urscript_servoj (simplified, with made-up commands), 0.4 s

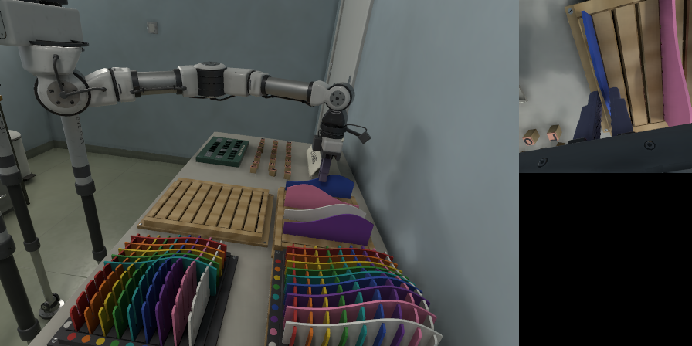R joints -38 96 93 56 83 91 -19, 898 111 61, 0 0 -100, 1 -100 0, 12. Torso joints 567. Base. Camera 768 -636 397, -6 90 -43, 99 11 10
servoj([-0.6573, 1.6708, 1.6271, 0.9793, 1.4546, 1.5811, -0.3299])
rq_move(227)
set_torso([0.567])
set_base([0.000, 0.000, 0.0000])

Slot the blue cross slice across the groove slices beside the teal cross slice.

servoj([-0.6588, 1.6683, 1.6247, 0.9786, 1.4520, 1.5786, -0.3282])
rq_move(254)
set_base([0.000, 0.000, -0.0001])
